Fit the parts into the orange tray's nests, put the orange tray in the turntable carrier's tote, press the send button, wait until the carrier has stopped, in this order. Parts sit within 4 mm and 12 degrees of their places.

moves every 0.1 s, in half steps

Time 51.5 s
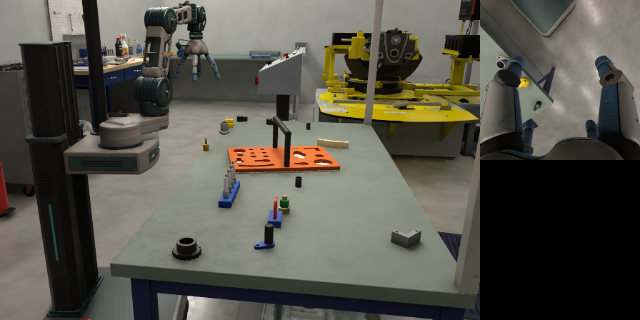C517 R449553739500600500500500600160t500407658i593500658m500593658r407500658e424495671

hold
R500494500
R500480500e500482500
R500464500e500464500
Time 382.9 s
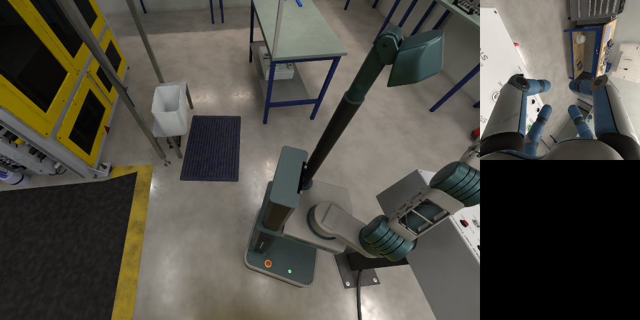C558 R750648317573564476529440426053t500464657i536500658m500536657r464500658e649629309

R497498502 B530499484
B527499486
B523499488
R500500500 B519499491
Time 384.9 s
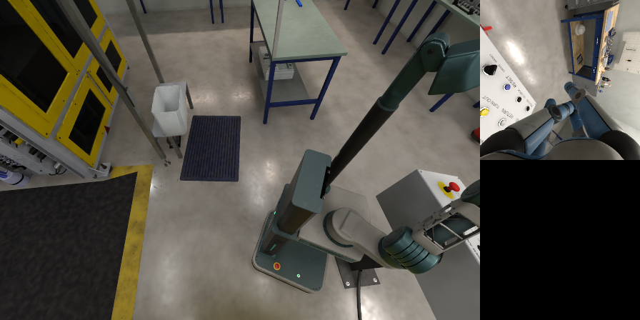C558 R765648301571564471524440424000t500521648i525500667m500532668r475500667e666629298

Rt500490505i494500473m500484472r509500473
Rt500480510i494500462m500491463r503500464
Rt500480509i501500466m500493463r499500466
hold
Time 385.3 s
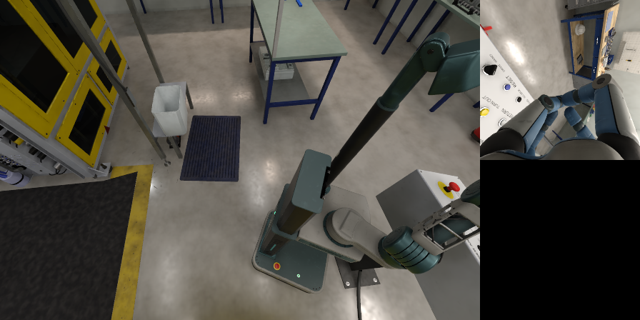C558 R765648301571564471524440424000t500503656i518500631m500522634r481500632e666629298

Ri503500490m500499486r499500489
Rt500497501i502500496r498500496
Ri501500498m500500498r499500498
R496502488502500503500
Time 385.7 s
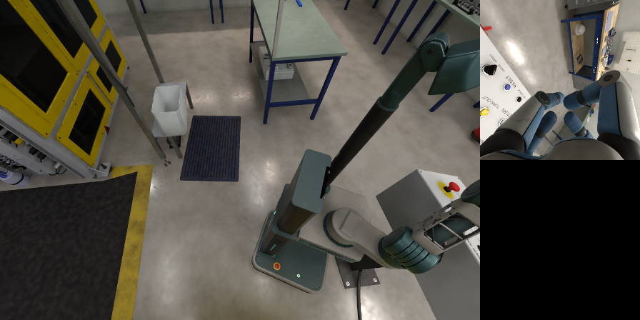C558 R765648301571564471524440424004t500499657i520500625m500522625r479500625e666629298

R490506470505502506500e490490477
R480510442510506513500t500501500e486486463
R471516421513506517500m500499500
R467520409516508521500
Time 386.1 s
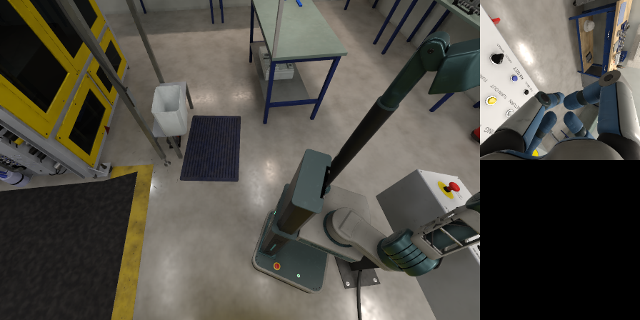C558 R761651291565571473526446420003t500499657i521500625m500522625r479500624e663626291

R465520403517508522500
R466524405516508523500
R469530408514510522500
R470536412513510520500
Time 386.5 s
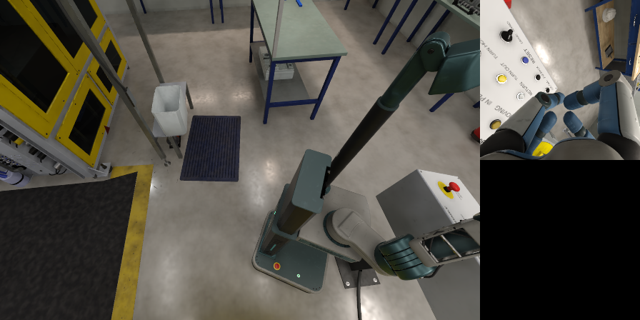C558 R753657269550584479528461412002t500500657i521500625m500521625r479500624e661626281

R471540416513508520500
R471546421512508519500
R474548424512508519500
R474550427511508517500e509526460
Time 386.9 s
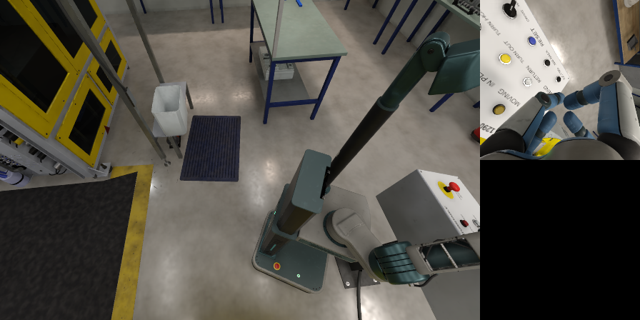C558 R746667253536592484527473408002t500500657i521500625m500521625r479500624e661628272

R475550428511508517500
R476550430511508517500
R477546432508508517500
R481538446505506514500
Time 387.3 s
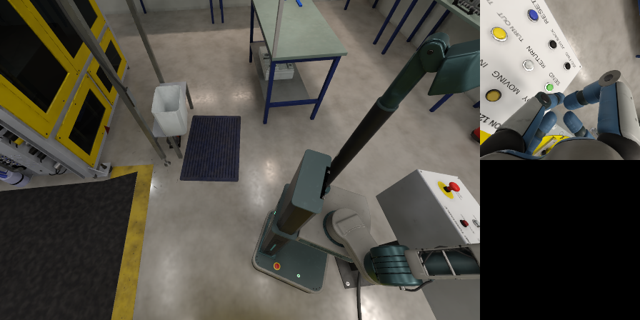C558 R741677239524596488524482405002t500500657i521500625m500521625r479500624e663633264

R487528464505504509500
R494514482
hold
R500500500500500500500
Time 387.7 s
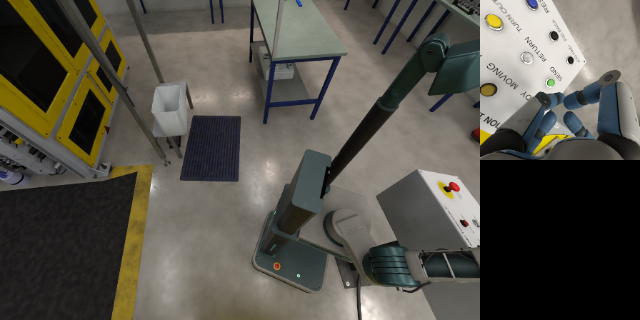C558 R740680235522597489523484404002t500500657i521500625m500521625r479500624e664635261

hold
hold
hold
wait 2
R500496500
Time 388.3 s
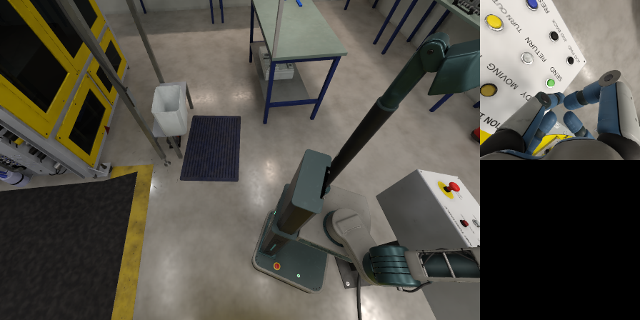C558 R740680236522597489523484404002t500500657i521500625m500521625r479500624e664635261

hold
hold
hold
R502514503502500503500
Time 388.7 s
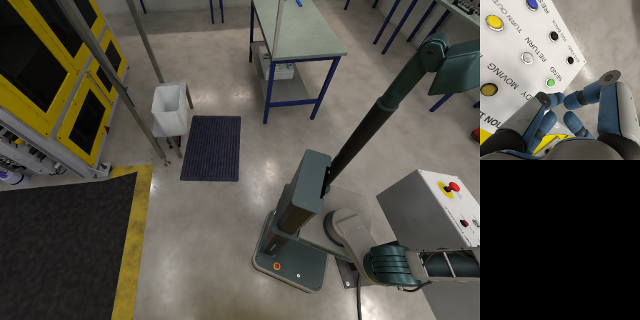C558 R740680236522597489523484404002t500500657i521500625m500521625r479500624e664635261

R505528504503500508500
R510544503506500511500
R511552504507500512500
R507554502507500512500
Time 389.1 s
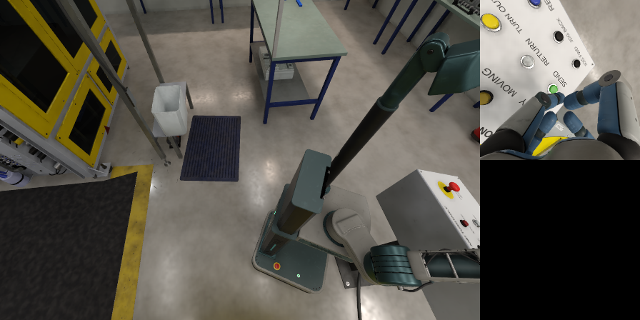C558 R741688236515599493524489404002t500500657i521500625m500521625r479500624e669639260

R504550502506500511500
R498540501503500508500
R493530501
R490522500
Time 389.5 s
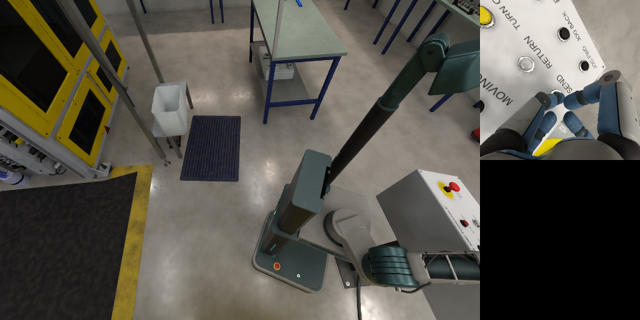C558 R741697237509599495525493403002t500500657i521500625m500521625r479500624e672645259

R490520500
R492518499
R492516499
R494512499
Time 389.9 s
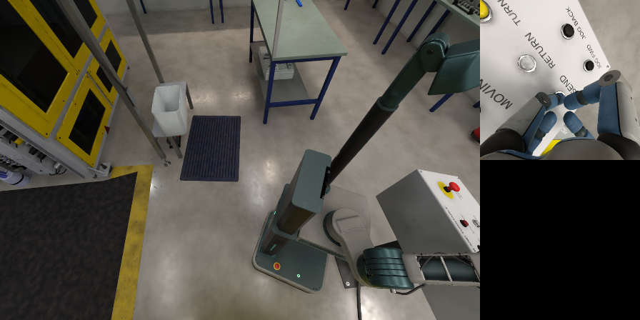C558 R739700237510599495525493403001t500501657i521500625m500521625r479500624e670648259

Rt500499501
hold
Rt500497502
Rt500496502
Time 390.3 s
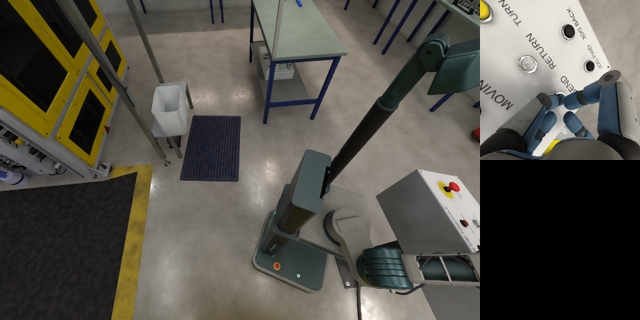C558 R739700237510599495525493403000t500503656i521500625m500521625r479500624e670649259

R499506496
R501502494t500495503
R506488498
R512470499
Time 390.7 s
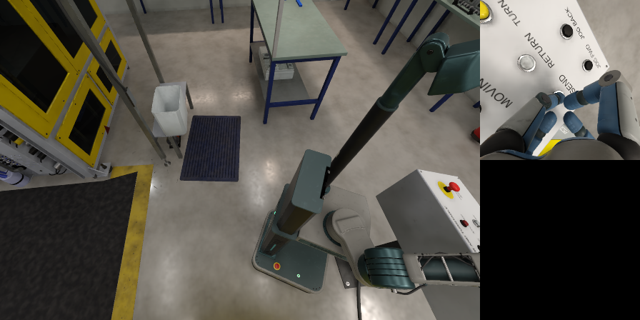C558 R740698237509599496524493403003t500499658i521500625m500521625r479500624e671648259

R516450501499500498500t500497502
R512434503496500495500t500501500
R501422502495500491500t500502499
R491416502494500489500
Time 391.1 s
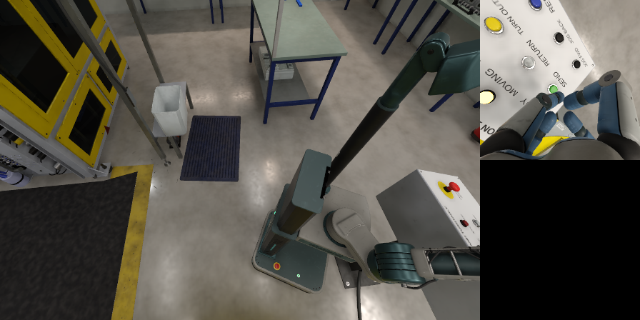C558 R742684237514599493524490403003t500499659i521500625m500521625r479500624e671637261

R486416498493500488500
R488428501494500489500t500501499
R491448502495500491500
R494468499496500495500
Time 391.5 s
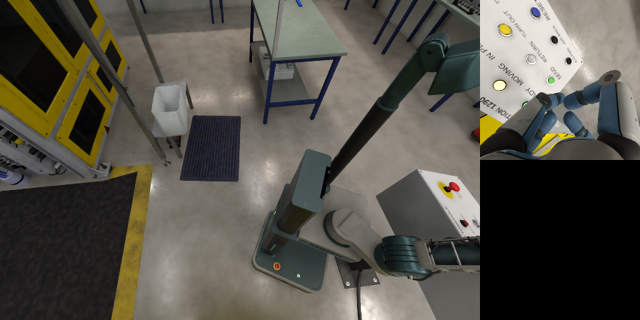C558 R740671237521597490524485404001t500500658i521500625m500521625r479500624e665627266

R496486498
hold
hold
hold
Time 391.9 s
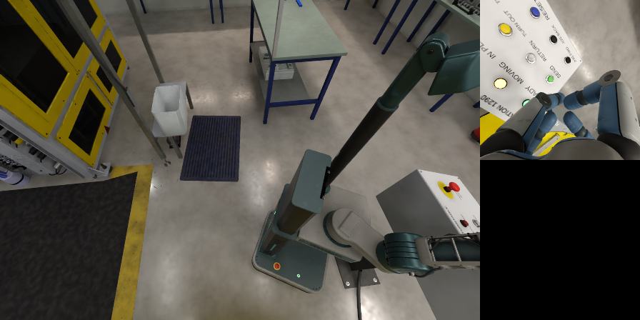C558 R739670237521597489523484404001t500501657i521500625m500521625r479500624e665626268

R501500502
R501500502
hold
hold
